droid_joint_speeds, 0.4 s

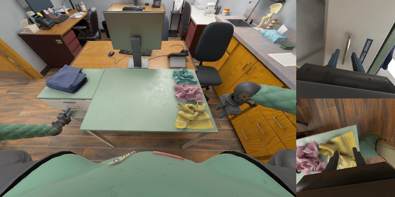R joints 62 94 -85 141 73 -74 -39, 412 -440 960, 0 1 -100, -100 2 0, 44. L joints 51 73 -122 79 -80 -58 86, 588 750 664, 98 -2 -21, 21 -1 98, 38. Torso joints 762. Base. Head 0 54. Camera 129 1 1511, 58 0 -82, 0 -100 0

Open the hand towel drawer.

[0.00, 0.00, 0.00, 0.00, 0.00, 0.00, 0.00, 0.60, 0.01, -0.08, 0.05, -0.11, 0.01, 0.07, 0.04, 0.66, 0.000, 0.000, 0.000, 0.000, 0.00, 0.00]
